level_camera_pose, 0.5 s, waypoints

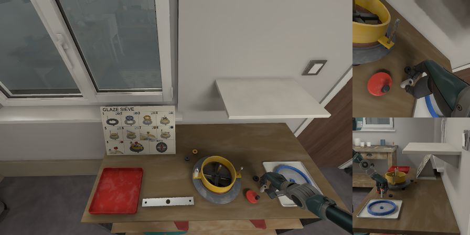R 439 776 286, 0 100 0, -4 0 100, 12, tips 15 31 124, 24 59 125, 7 57 125, -10 42 56, -22 41 51. Base. Camera 822, 0 71 71, 100 0 0
R610694322500600500496500600012t500500500i500500500m500500500r500500500l500500500 B500500500

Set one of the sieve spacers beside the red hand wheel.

R610691321500600500497500600028t500491500i500510500m500513500r500500503l500500502
